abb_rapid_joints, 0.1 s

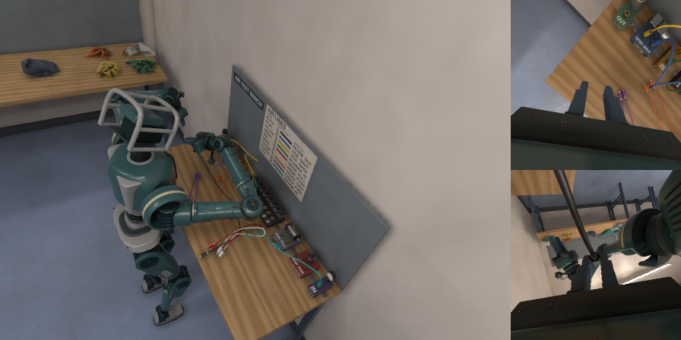R joints 90 27 -70 117 128 -48 152, 270 106 394, -38 83 -41, -92 -40 6, 16. L joints 131 91 -107 133 -90 103 -112, 333 382 284, 25 14 -96, 47 -88 -1, 27. Torso joints 466. Base. Camera -140 -937 1344, 44 56 -70, 85 -51 13
T_ROB_R: MoveAbsJ [89.5,26.7,-70.1,116.5,128.4,-47.9,152.3], vmax, fine, tool0;
T_ROB_R: g_MoveTo 15.8;
T_ROB_L: MoveAbsJ [130.7,90.6,-106.7,132.5,-89.7,102.5,-111.7], vmax, fine, tool0;
T_ROB_L: g_MoveTo 26.7;
Set_torso [466.0];
Set_base [0.0,0.0,0.0];

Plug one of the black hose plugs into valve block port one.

T_ROB_R: MoveAbsJ [92.7,23.5,-67.7,113.7,129.6,-47.1,155.1], vmax, fine, tool0;
T_ROB_R: g_MoveTo 0.4;
Set_base [0.0,0.1,0.0];
